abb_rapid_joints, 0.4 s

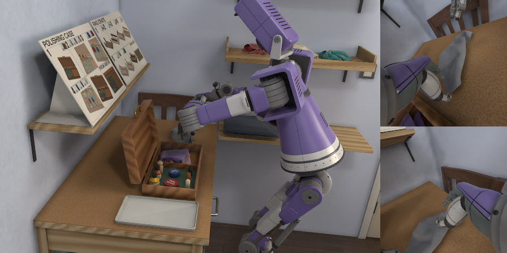R joints 25 28 6 112 34 -60 56, 538 -265 125, 39 59 -70, 82 -57 -2, 23, tips 15 20 124, 15 74 125, 6 43 75, -10 40 66. L joints 87 17 -97 95 29 -60 69, 486 -79 36, 2 -1 -100, -89 45 -2, 28, tips 15 -17 124, 15 -77 126, 6 -43 75, -10 -40 66. Torso joints 463. Base. Camera -147 1474 826, 34 -85 -39, -92 -39 5
T_ROB_R: MoveAbsJ [24.9,27.8,5.9,111.5,33.9,-59.6,56.0], vmax, fine, tool0;
T_ROB_R: g_MoveTo 23.3;
T_ROB_R: Set_thumb [15.3,20.3,124.0];
T_ROB_R: Set_index [15.4,73.7,125.4];
T_ROB_R: Set_middle [5.8,43.4,74.5];
T_ROB_R: Set_ring [-9.8,40.1,66.0];
T_ROB_L: MoveAbsJ [87.4,17.1,-97.4,95.0,28.7,-59.6,68.5], vmax, fine, tool0;
T_ROB_L: g_MoveTo 28.4;
T_ROB_L: Set_thumb [14.7,-16.7,124.5];
T_ROB_L: Set_index [14.9,-76.8,125.6];
T_ROB_L: Set_middle [6.4,-43.3,74.6];
T_ROB_L: Set_ring [-9.9,-40.1,66.0];
Set_torso [463.5];
Set_base [0.0,0.0,0.0];

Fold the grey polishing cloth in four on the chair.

T_ROB_R: MoveAbsJ [22.8,28.8,7.4,110.8,41.6,-54.2,51.5], vmax, fine, tool0;
T_ROB_R: g_MoveTo 23.4;
T_ROB_R: Set_thumb [14.8,19.7,124.0];
T_ROB_R: Set_index [15.3,73.9,125.4];
T_ROB_R: Set_middle [5.7,43.3,74.5];
T_ROB_R: Set_ring [-9.9,40.1,66.1];
T_ROB_L: MoveAbsJ [86.2,16.7,-97.6,93.6,27.6,-58.5,68.6], vmax, fine, tool0;
T_ROB_L: g_MoveTo 28.5;
T_ROB_L: Set_thumb [14.8,-17.1,124.5];
T_ROB_L: Set_index [14.4,-76.1,125.6];
T_ROB_L: Set_ring [-9.9,-40.5,66.3];
Set_base [0.0,-0.1,0.0];
